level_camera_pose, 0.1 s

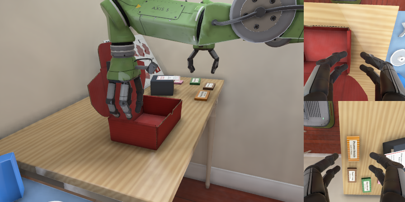R 225 226 998, 0 100 0, -94 0 35, 76, tips 19 -46 146, 18 46 146, -18 46 147, -18 -46 146. L -75 236 564, 0 100 0, -39 0 -92, 31, tips 18 21 147, 18 -26 149, -18 -24 148, -18 22 146. Base. Camera 357, -1 35 94, 100 3 0
R556556500500600500406500535076t500500500i500500500m500500500r500500500 L481559391500600500461500408031t500500500i500500500m500500500r500500500 B500500500

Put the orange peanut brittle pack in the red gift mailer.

R556553500500600500406500535076 L481555391500600500461500408028i500504498m500502498
